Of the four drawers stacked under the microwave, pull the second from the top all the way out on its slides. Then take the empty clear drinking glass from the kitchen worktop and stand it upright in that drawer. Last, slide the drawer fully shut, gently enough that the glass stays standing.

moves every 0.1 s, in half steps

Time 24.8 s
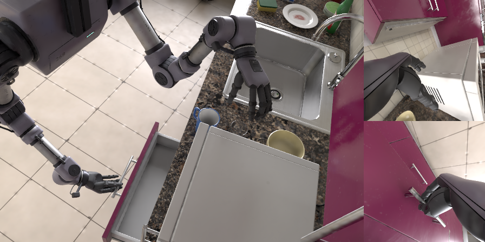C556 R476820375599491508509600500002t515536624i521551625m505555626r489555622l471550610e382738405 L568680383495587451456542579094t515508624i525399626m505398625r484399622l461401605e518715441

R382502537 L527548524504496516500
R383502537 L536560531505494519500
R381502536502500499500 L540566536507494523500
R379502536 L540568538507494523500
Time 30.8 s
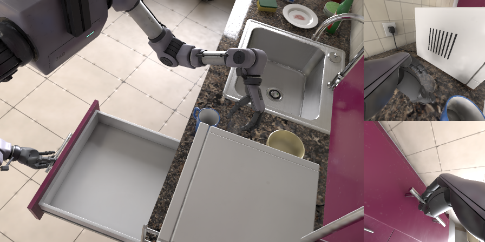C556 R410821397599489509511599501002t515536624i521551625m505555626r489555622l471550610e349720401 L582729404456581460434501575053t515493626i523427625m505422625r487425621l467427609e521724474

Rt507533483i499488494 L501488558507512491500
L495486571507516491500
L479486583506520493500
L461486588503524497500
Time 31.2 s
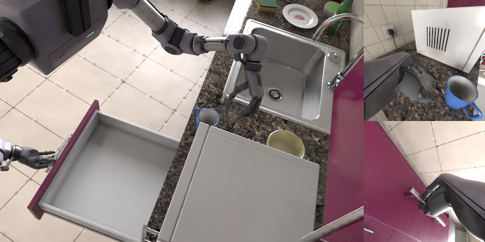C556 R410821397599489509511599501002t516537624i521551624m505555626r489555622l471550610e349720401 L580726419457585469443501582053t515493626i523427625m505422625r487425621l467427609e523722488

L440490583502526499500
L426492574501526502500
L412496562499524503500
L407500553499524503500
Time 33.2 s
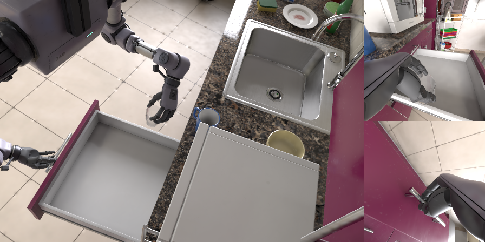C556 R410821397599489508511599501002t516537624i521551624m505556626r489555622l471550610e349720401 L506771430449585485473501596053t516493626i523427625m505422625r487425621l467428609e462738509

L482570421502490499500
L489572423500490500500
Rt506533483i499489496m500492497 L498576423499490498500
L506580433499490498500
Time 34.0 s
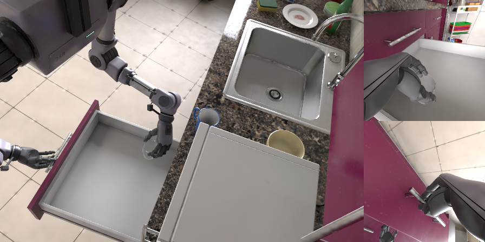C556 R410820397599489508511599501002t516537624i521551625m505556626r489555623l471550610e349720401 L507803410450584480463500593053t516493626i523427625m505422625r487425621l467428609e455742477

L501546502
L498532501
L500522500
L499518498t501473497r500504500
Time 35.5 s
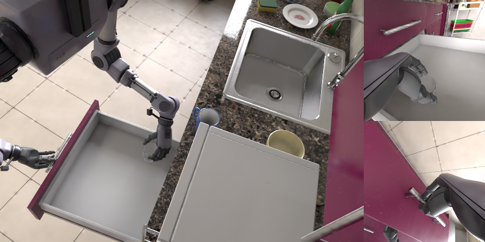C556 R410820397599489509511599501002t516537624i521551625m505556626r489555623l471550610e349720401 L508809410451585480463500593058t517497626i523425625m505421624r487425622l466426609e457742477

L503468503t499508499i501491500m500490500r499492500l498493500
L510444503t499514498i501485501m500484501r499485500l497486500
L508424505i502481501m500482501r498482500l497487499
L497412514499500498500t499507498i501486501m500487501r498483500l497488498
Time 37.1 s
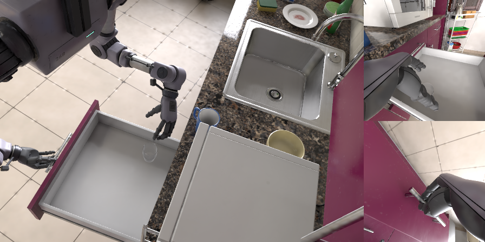C556 R410820397599489509511599501002t516537623i521551625m505556626r488556623l471550610e349720401 L509776421451585480463500593093t516507624i525399626m505399626r484399622l461402605e454741492

hold
R508502493
R525502486
R550502479t506533482i499490496m500492497
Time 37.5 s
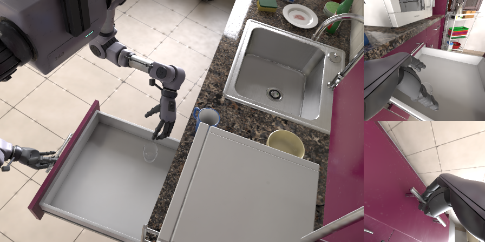C556 R412820396599490509510599501000t515539623i521549623m505553625r488557623l471550610e349720402 L507777421451585480463500593093t516507625i525399626m505399626r484399622l461402605e453741492

R575502471
R588504468t503525488i499486493m500495497r500494497l500498500
R610504462r500495498l500497499
R620502460i499485493m500496498r500497499l500497499
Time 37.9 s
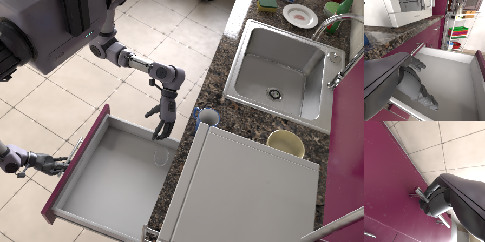C556 R429821390599490509510599501000t514541622i521548624m505548622r489551621l472549609e353723403 L508777421451585480463500593093t516507625i525399626m505399626r484399622l461402605e453741492

R620502460
R616502461r500497499
R614502462500502500500
R616502461
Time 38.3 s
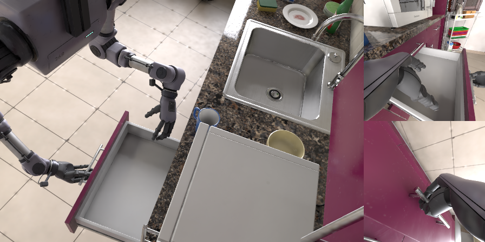C556 R451821383599490509510600501000t514541622i521548624m505548623r489551621l472549609e364730405 L508777421451585480463500593093t516507625i525399626m505399626r484399622l461402605e453741492

R616500461 L504498500
R618500461r500497499
R617502463
R617502463
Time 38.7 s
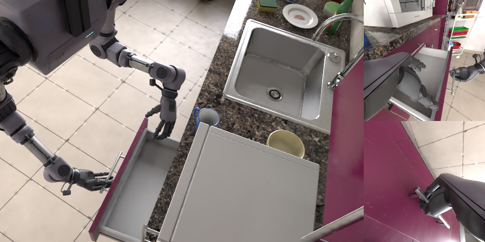C556 R473821375599490509510600500000t514541622i521548624m505548623r489551621l472549609e378737405 L508776421451585480463500593093t516507625i525399626m505399626r484399622l461402605e454741492

R615500464
R617500463
R615502464r500497498
R615502464
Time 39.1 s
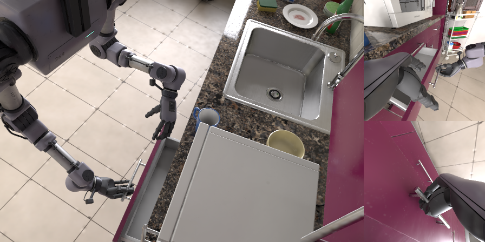C556 R495821368599490509510599500000t514541622i521548624m505548623r489550621l472549609e396741400 L508776421451585480463500593093t516507625i525399626m505399626r484399622l461402605e454741492

R611500465501502502500
R604500468
R591500473
R573502478m500496498
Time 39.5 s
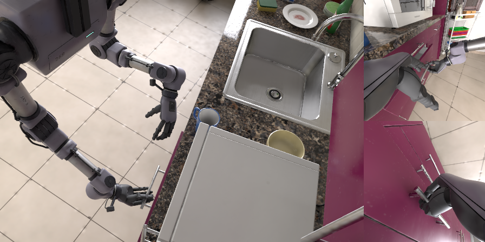C556 R514821362599491509509600500000t514541622i521548624m505548623r489551621l472549609e414742393 L508776421451585480463500593093t516507625i525399626m505399626r484399622l461402605e454741492

R558502484r500497499
R543502490
R533502491
R528502494
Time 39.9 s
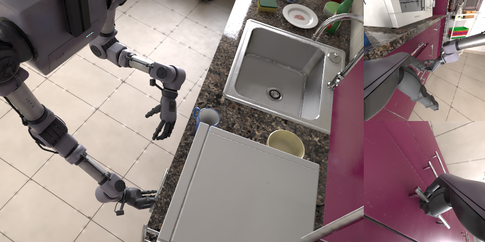C556 R522821359599491509509600500000t514541622i521548624m505548623r489550621l472549609e423741388 L508776421451585480463500593093t516507625i525399626m505399626r484399622l461402605e454741492

R528502494
R529502493502502499500
R526502494
R511502500i499486493r500496498
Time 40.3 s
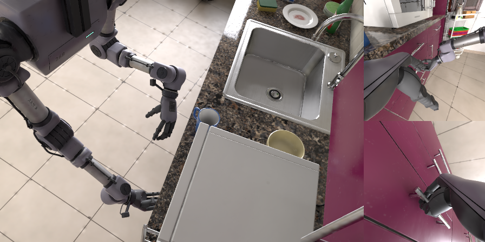C556 R526821357599491509509600500000t514541622i521548624m505547623r489550621l472549609e428740385 L508776421451585480463500593093t516507625i525399626m505399626r484399622l461402605e454741492

hold
hold
R505500502t504525489i499487494l500499500
R503500503t503512495i500498498m500506501r500505500l499503501
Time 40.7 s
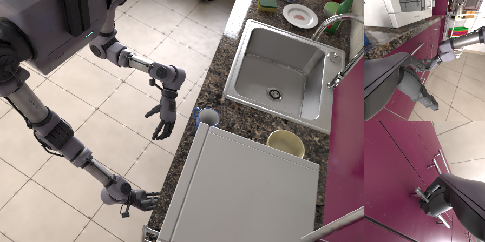C556 R526821357599491509509600500000t514541622i521548624m505548623r489550621l472549609e429740384 L508776421451585480463500593093t516507625i525399626m505399626r484399622l461402605e454741492

R501500504t501487502i502520502m500521503r498524503l496521502
R500502504t501471502i503529502m500530503r497532501l494531501
R497502503t500467502i503530501m500523501l495526500
R494500500t500479501i502519500m500514500
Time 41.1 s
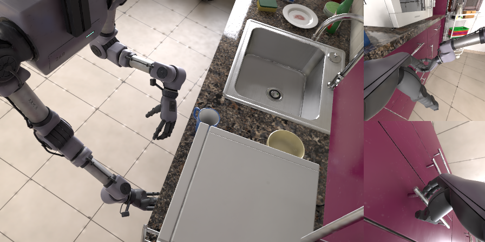C556 R526821358599491508509600501050t515513625i523578626m505577625r486581622l465579611e428740385 L508776421451585480463500593093t516507625i525399626m505399626r484399622l461402605e454741492

R494498500t500492500i501511500m500509500r500505499l498508498
R492498501t500499500i500504500m500506500
R475500503
R453504501i500499500
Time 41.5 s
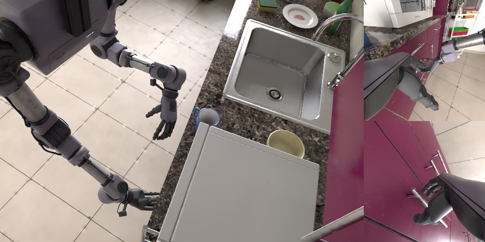C556 R523821358599491508509600501060t515509625i524585626m505584626r486585622l464585609e425741386 L509776421451585480463500593093t516507625i525399626m505399626r484399622l461402605e454741492

R428508498
R414508495
R407508493
R410508494
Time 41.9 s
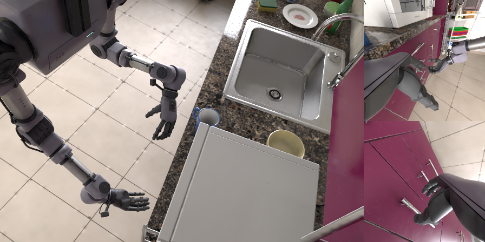C556 R505823357599491508509600501060t515509625i524584626m505584625r486585622l464585609e411743389 L508776421451585480463500593093t516507625i525399626m505399626r484399622l461402605e454741492

R424506497
R444504498
R471502498
hold
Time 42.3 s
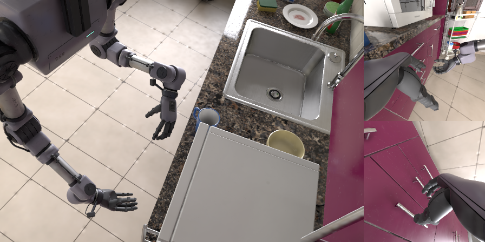C556 R495823357599491508509600501060t515509625i524584626m505584625r486585622l464585609e401743390 L508776421451585480463500593093t516507625i525399626m505399626r484399622l461402605e454741492

hold
hold
hold
hold
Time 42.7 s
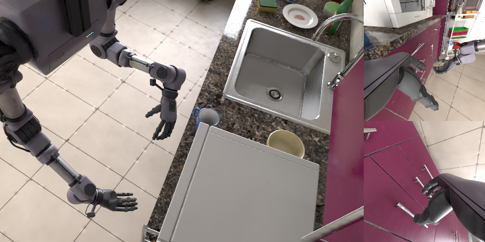C556 R495823357599491508509600501060t515509625i524584626m505584625r486585622l464585609e401743390 L508776421451585480463500593093t516507625i525399626m505399626r484399622l461402605e454741492

hold
hold
hold
hold
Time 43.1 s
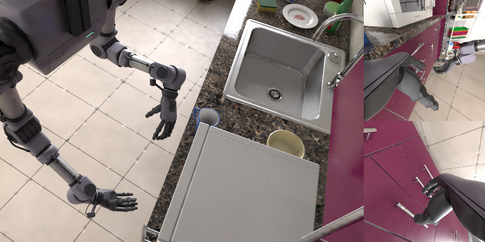C556 R495823357599491508509600501060t515509625i524584626m505584625r486585622l464585609e401743390 L508776421451585480463500593093t516507625i525399626m505399626r484399622l461402605e454741492

hold
hold
hold
hold
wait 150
done
